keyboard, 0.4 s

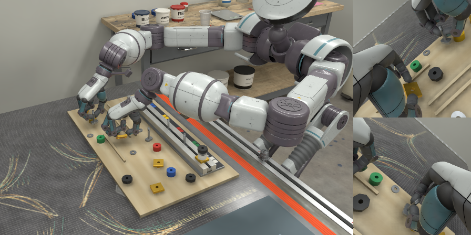R -315 756 1249, -4 100 -2, -74 -4 -68, 0, tips 24 46 133, 27 69 135, 9 55 79. L -192 768 1141, -6 100 -1, 96 6 28, 16, tips 24 -32 134, 26 -82 135, 9 -54 80. Base. Camera 806, 0 52 86, 100 -1 0

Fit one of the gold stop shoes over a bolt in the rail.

R> d41 r21 w55 i2 q25 j3 L> d48 r41 w15 q28 x15
